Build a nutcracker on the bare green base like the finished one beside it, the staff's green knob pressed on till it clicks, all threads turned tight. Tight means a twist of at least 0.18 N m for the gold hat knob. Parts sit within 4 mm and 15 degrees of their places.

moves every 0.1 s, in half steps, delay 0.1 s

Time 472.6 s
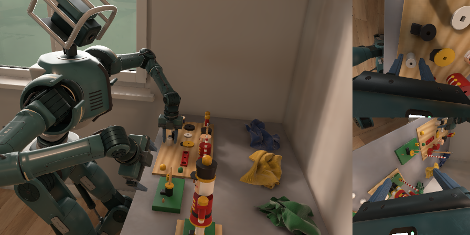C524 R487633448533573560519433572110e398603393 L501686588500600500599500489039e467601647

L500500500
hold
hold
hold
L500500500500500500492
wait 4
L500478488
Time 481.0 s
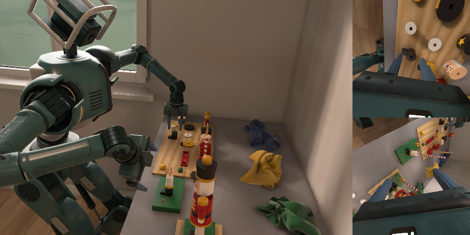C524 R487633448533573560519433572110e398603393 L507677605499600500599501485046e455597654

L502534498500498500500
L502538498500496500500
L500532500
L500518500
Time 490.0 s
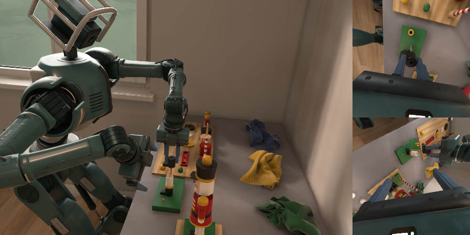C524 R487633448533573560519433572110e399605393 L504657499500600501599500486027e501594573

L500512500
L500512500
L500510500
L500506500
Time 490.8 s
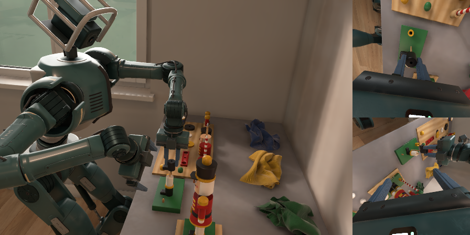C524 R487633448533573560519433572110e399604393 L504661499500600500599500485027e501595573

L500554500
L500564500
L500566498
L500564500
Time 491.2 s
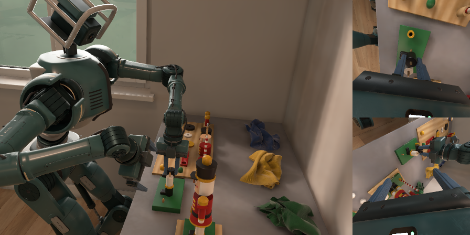C524 R487633448533573560519433572110e398603393 L504671499500600501599501486027e501600572

L500552500
L500536500
L500518498
hold
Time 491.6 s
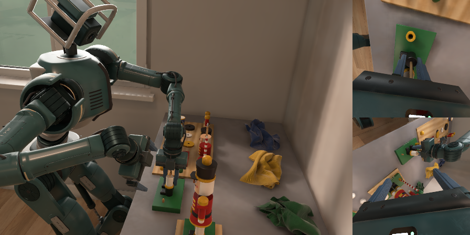C524 R487633448533573560519433572110e398603393 L504682499500600501599500485027e500607571

hold
hold
L500500500
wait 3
L500500500500500500512
hold
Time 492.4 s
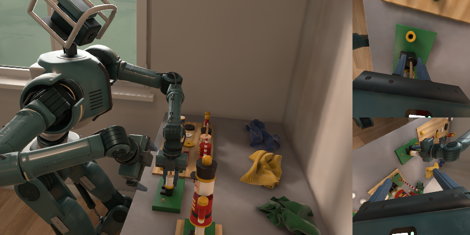C524 R487633448533573560519433572110e398603393 L504682499500600500599500485027e500607571

hold
hold
hold
hold
L505494527
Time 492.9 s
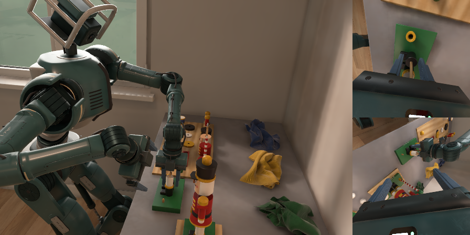C524 R487633448533573560519433572110e398603393 L504682499500600500599500485039e500607571

L507490556500498500500
L510484584
L511480600
L509480608e496474605
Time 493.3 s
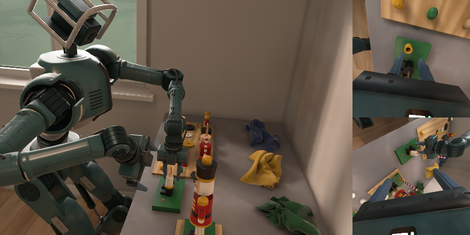C524 R487633448533573560519433571110e398603393 L505680512500600500599500486039e501604587

L509484610500500500510e488472604
L507486609
L507488609
L505490609
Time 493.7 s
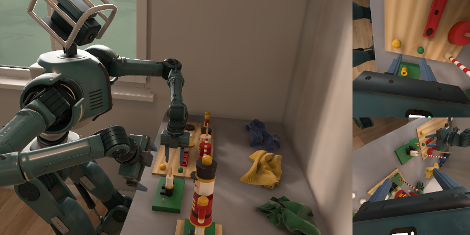C524 R487633448533573560519433571110e398603393 L507676533500600500599500486049e499600604

L505494609
L503494611
L503496611502498502500e442484588
L503496611e437482581
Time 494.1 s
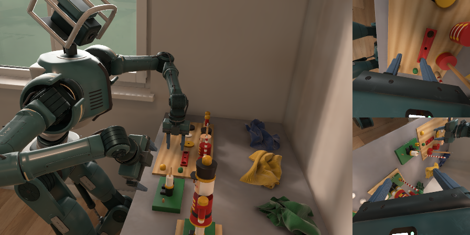C524 R487633448533573560519433571110e398603393 L508675556500600500599500486049e489598626

L501498610
L501500610
L500500612
L501500610
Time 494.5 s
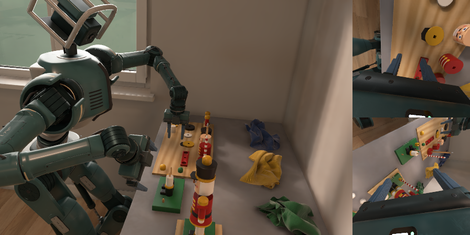C524 R487633448533573560519433571110e398603393 L508674583499600500599501487049e469596646

L499502610
L499504610500498500500
L500506612
L501508610
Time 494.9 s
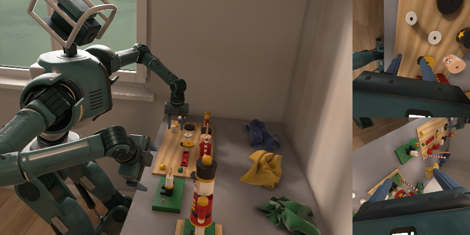C524 R487633448533573560519433571110e398603393 L507674603499600500599501488049e457596653

L499512610
L499516608
L500522602
L500528582
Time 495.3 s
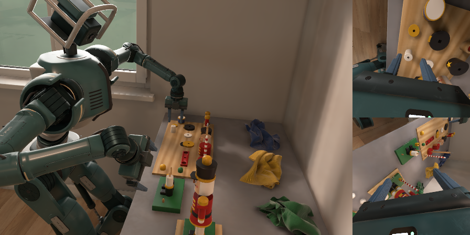C524 R487633448533573560519433571110e398603393 L507677627499600499599501488049e444596658

L501528557502498498500
L500518529
L500506508
hold
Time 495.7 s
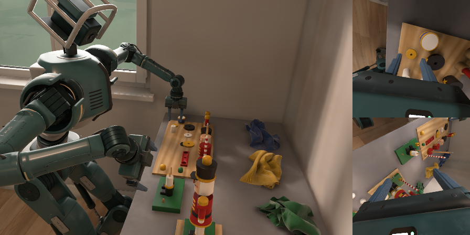C524 R487633448533573560519433572110e398603393 L507682640499600500599501489049e441597658

L500500500
hold
hold
L500516500
L502532500
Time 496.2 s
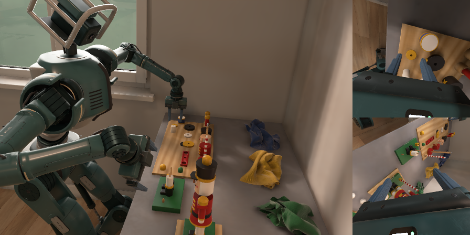C524 R487633448533573560519433572110e398603393 L507682640499600501599501489049e441597658

L502536498
L502528498498502500500
L500518500
hold
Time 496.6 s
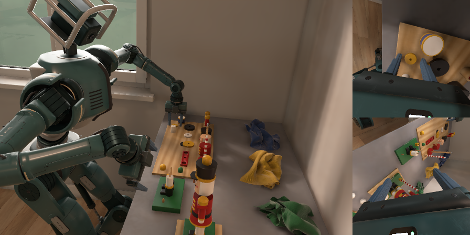C524 R487633448533573560519433572110e398603393 L507689640499600500599501488049e444598658

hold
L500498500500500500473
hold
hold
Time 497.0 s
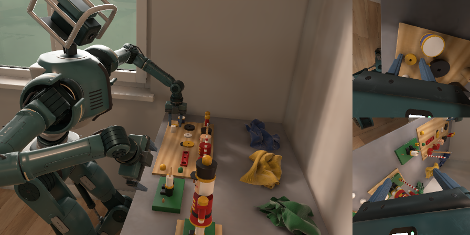C524 R487633448533573560519433572110e398603393 L507689640499600500599501488039e444598658

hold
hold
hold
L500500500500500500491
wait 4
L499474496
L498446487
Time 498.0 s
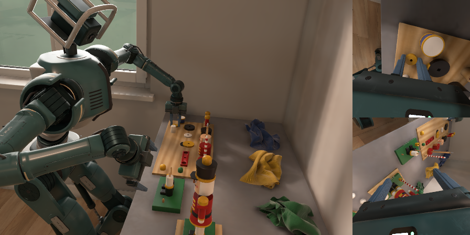C524 R487633448533573560519433572110e398603393 L507689640499600500599501488030e444598658

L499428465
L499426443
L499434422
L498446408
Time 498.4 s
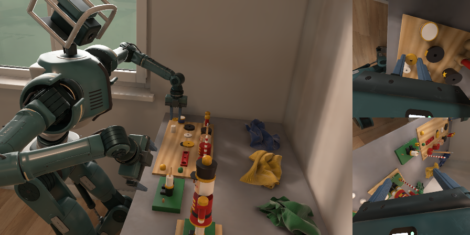C524 R487633448533573560519433572110e398603393 L507676633500600500599500488030e441596658

Re500500498 L495456399e541488490
L496464395
L498470394
L495478393
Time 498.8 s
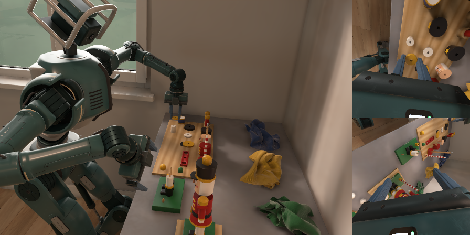C524 R487633448533573560519433572110e398603393 L507665610500600500599500488030e452594655

L495480391
L497482391
L497486391
L497488389e583486439
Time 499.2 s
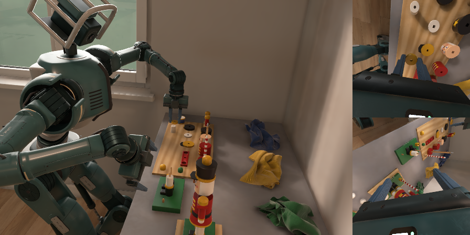C524 R487633448533573560519433572110e398603393 L506661589500600500599500488030e464592650

L497490389
L497490391
L495492391
L497492391
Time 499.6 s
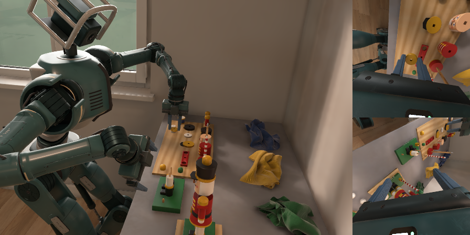C524 R487633448533573560519433572110e398603393 L506659566499600500599501488030e481590635

L497492389e561490406
L495492389
L495494389
L497498391
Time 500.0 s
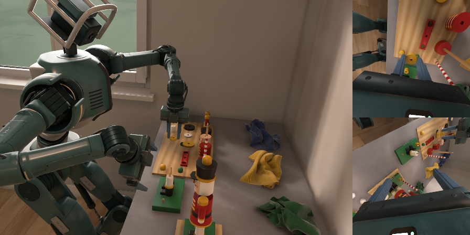C524 R487633448533573560519433572110e398603393 L505657540499600500599501488030e497589610

L497498391
L497500389e521500394
L495504389e513502392
L496508395e506510399
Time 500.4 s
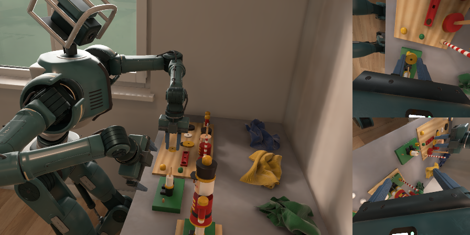C524 R487633448533573560519433572110e398603393 L504657519499600500599501488030e501590593

L497510414498502500500e500514418
L500512439e496508438
Re500504500 L500510467e498504471
Le500502492
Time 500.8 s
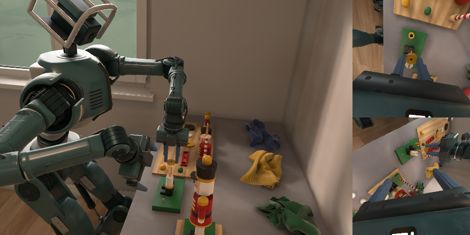C524 R487633448533573560519433572110e398604393 L504659499500600500599500487030e501592573

hold
hold
hold
hold
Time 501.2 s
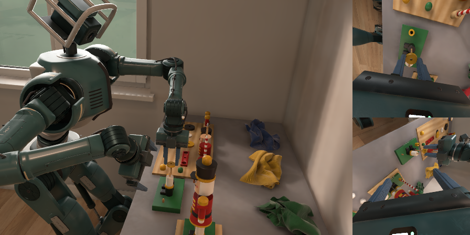C524 R487633448533573560519433572110e398603393 L504659499500600499599500487030e501592573

L502502500502500498500
L502506498
L502512498
L500518500
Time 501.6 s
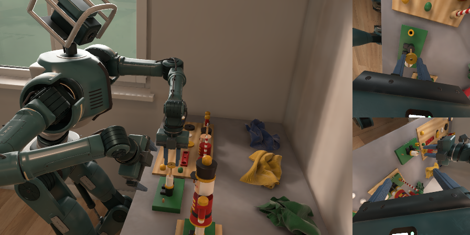C524 R487633448533573560519433572110e398603393 L504661499500600501599500487030e501592572

L500524500
L500528500
L500544500
L500560500
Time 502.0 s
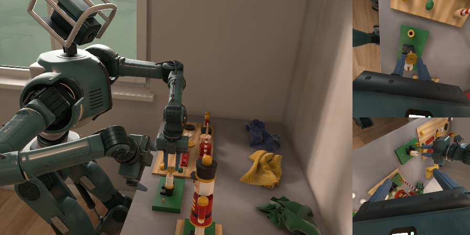C524 R487633448533573560519433572110e398603393 L504666499500600501599500487030e501595572

L500556500
L500542500
L500522500
hold
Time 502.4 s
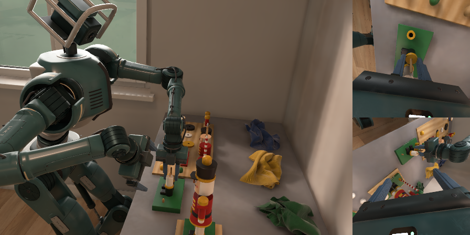C524 R487633448533573560519433572110e398603393 L504676499500600500599500487030e501601571

hold
L500502500500500500512
hold
hold
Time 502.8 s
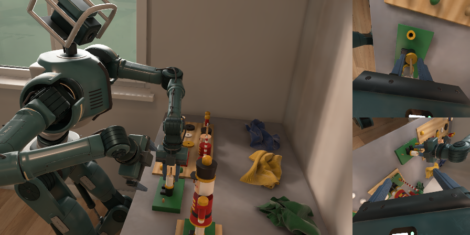C524 R487633448533573560519433572110e398603393 L504677499500600500599500487038e501601571

hold
L500498500
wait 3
L503494525
L506488554
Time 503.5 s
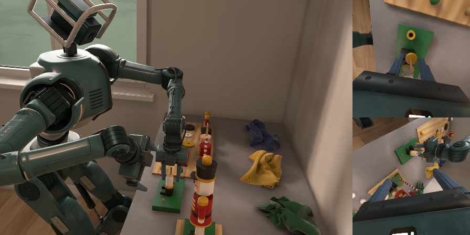C524 R487633448533573560519433572110e398603393 L504676499500600500599500487042e501601573

L509486581e507478579
L508486595e503472590
L506486603
L504486605
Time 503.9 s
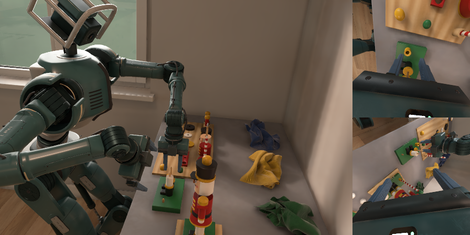C524 R487633448533573560519433571110e398603393 L505674514501600500599499487042e502597586

L503490607
L504494605
L502494604
L502494606e457488595
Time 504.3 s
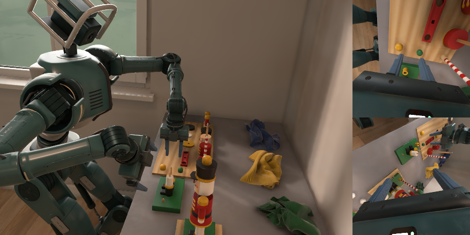C524 R487633448533573560519433571110e398603393 L506671537500600500599500487042e498595608

L502496606e452486590
Re500498500 L500498606502498502500e444490587
L500498606e439494582
L500500606
